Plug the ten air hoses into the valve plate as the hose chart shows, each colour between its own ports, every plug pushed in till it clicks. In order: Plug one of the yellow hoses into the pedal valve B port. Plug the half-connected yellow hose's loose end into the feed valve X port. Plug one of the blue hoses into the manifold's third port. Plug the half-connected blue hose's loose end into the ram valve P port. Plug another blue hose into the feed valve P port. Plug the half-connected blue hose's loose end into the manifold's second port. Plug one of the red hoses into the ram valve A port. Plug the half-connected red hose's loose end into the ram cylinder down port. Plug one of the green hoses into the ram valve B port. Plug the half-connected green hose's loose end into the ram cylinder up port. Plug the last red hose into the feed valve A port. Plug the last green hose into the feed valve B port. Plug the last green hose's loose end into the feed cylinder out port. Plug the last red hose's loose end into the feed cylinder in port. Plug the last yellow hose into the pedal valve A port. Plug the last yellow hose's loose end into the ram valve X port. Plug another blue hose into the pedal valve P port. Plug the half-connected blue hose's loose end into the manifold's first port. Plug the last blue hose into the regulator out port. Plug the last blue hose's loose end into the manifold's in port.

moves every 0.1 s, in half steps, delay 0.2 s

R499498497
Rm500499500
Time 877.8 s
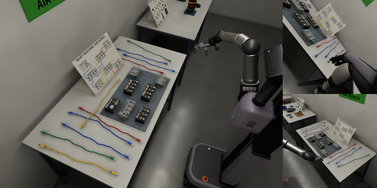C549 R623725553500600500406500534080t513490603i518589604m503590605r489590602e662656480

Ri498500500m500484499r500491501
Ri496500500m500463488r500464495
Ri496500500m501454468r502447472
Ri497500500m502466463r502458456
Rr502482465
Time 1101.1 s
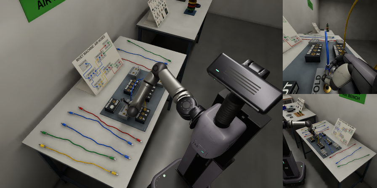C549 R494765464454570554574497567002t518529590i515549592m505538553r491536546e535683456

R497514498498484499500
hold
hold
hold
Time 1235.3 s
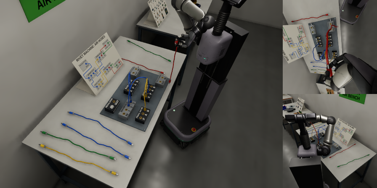C549 R556658489402511484513599493002t515528590i515548591m506538552r492536547e565632561

hold
hold
hold
R510500519500496500500
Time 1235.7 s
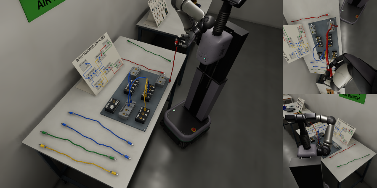C549 R556658489402511484513599493002t515528590i515548591m506538552r492536547e565632561

R516500544500490500500
R519500583500488500500
R515498613500486500500
R495500631501486498500t500514494i503486490m500500501
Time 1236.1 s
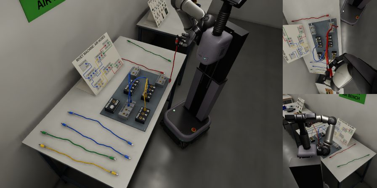C549 R558658495403511480513599494002t515528590i515548591m506538552r492536547e564632568

R472500636501484498500t501516491i504483487
R447502631501484498500t501519489i504481485
R429504623503484499500t502521487i505480482
R413504614502484501500t502523485i505478480
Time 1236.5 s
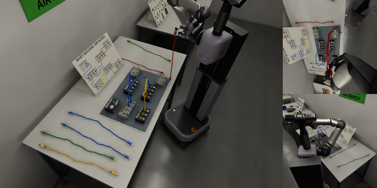C549 R554658517405512471514599495002t515528590i516548591m506538553r492536547e559641591

R405506607502482501500t503524484i506477479
R396508599500482500500
R391514592500484500500
R384524580502484501500
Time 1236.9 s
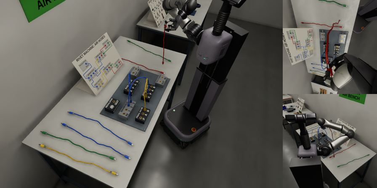C549 R539659535409511461514599496001t516529589i515548591m506538553r492536547e558663612

R379532564504486500500
R377544540510488499500
R380554516519492499500
R393564493532494498500
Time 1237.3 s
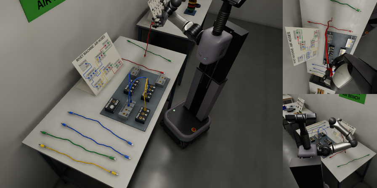C549 R517665547413513453515599500001t516529589i515548591m506538553r492536547e560681620

R409570477541496496500t501523485i506477478
R430574466549498496500
R446578462554498499500
R461582456556498503500
